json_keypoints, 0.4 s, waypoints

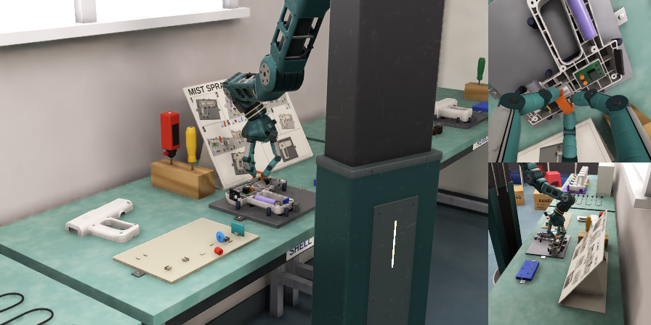R 448 -77 84, -3 10 -99, 64 77 6, 26, tips 0 -25 152, 11 7 148, -22 13 152. Base. Camera -1048 878 674, 81 -50 -30, -52 -85 0
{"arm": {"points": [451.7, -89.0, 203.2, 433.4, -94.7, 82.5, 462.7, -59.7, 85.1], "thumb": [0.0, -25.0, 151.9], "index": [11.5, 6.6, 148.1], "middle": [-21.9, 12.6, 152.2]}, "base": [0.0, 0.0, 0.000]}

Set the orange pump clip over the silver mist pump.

{"arm": {"points": [450.5, -89.5, 195.1, 437.7, -89.9, 74.8, 457.5, -66.4, 76.6], "thumb": [0.0, -16.4, 148.9], "index": [11.5, 6.9, 147.3], "middle": [-10.7, 6.5, 147.9]}, "base": [-0.1, 0.0, 0.000]}
